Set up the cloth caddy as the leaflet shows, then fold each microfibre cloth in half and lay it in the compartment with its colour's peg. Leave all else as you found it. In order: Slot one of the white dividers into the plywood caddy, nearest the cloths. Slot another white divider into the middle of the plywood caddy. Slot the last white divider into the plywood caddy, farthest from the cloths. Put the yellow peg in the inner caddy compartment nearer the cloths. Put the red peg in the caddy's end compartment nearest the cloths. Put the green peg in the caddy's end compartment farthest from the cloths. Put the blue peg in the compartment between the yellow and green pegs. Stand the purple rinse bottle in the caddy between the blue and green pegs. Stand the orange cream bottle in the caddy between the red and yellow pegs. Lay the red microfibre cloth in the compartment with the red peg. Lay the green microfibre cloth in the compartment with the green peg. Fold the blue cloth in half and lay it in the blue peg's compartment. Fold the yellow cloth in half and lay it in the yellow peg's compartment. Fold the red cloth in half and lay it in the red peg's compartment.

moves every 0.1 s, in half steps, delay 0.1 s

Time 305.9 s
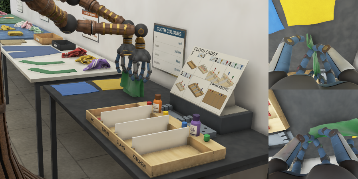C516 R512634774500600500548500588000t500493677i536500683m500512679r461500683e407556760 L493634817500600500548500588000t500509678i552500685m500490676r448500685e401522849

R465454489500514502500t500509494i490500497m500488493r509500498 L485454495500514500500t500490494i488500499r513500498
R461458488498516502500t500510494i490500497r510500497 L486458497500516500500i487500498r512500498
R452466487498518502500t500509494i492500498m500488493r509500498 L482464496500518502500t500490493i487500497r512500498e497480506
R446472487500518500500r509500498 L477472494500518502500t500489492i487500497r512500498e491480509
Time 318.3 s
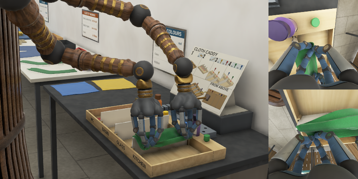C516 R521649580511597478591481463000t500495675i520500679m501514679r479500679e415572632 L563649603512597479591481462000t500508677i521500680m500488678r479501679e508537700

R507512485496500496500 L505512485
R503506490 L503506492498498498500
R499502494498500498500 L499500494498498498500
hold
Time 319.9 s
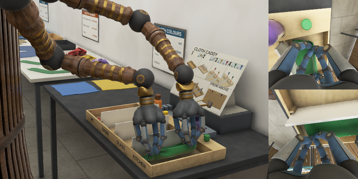C516 R524654574515595473590475464000t500495675i520500679m501514679r479500679e415577628 L566654597515595472590475464000t500508677i521500680m500488678r479501679e507542697

R501506492498500498500 L503504490
R501506492 L503506490
R501504490498500498500 L501504492498500498500
R503504490 L501504492
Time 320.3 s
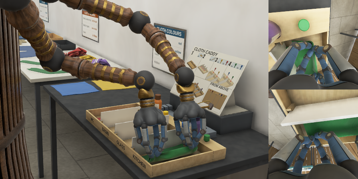C516 R525656572516594471590474464000t500495675i520500679m501514679r479500679e416578627 L567656595515594471590474464000t500508677i521500680m500488678r479501679e507544696

R501506492498500498500 L501506492498500498500
R501506492e510500499 L501506492
R501506492 L501506492498500498500
R501506492498500498500 L501506490
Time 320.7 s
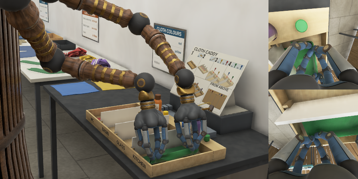C516 R526657571517594470590473465000t500495675i520500679m501514679r479500679e416579627 L568658594516594470589473464000t500508677i521500680m500488678r479501679e507545695

R501508492 L501506490498500498500
R501508492 L501504492
R501508492498500498500 L501506494498500498500
R501508494 L501508494
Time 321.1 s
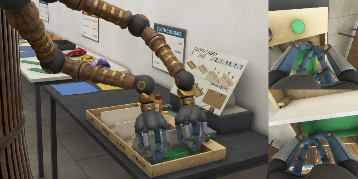C516 R527659569517593469589472465000t500495675i520500679m501514679r479500679e417580626 L569659592517593468589471465000t500508677i521500680m500488678r479501679e506547694

R500506496 L500506496
R498502496 L498502496
hold
hold
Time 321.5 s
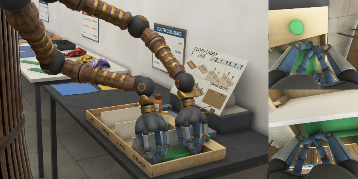C516 R527661569518593468589471465000t500495675i520500679m501514679r479500679e417581625 L569661592517593467589471465000t500508677i521500680m500488678r479501679e506548693

Rt500504497i503500500m499492496
Rt500493500m499505500
hold
Rt500492500m499504500
Rt500490501
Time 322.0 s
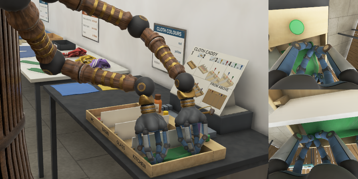C516 R527661569518593468589471465005t500491675i522500679m500515679r480500679e416581625 L569661592518593467589471465000t500508677i521500680m500488678r479501679e506548693

Rt500489502
Rt500487504
hold
hold
